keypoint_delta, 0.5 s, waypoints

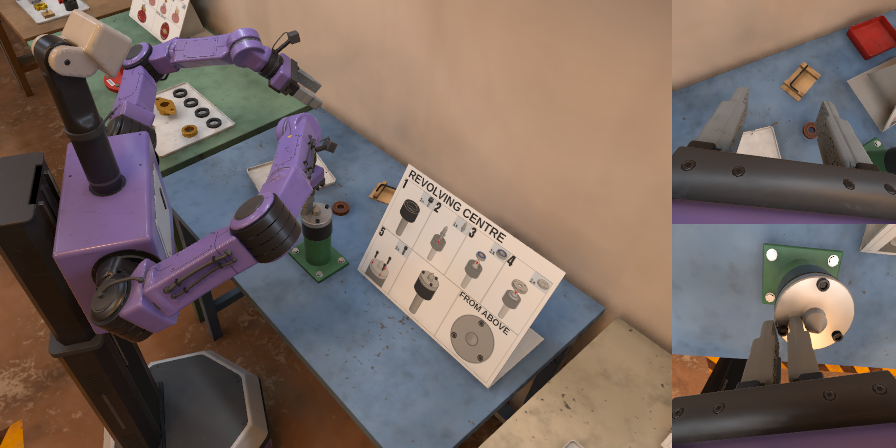R -85 906 956, 0 100 0, 81 0 -58, 13. L -61 782 1237, 76 65 4, 6 0 -100, 68. Base. Camera 1883, -1 71 70, 100 1 0

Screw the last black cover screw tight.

R499500504502501459499501541 L500500500 B500500500
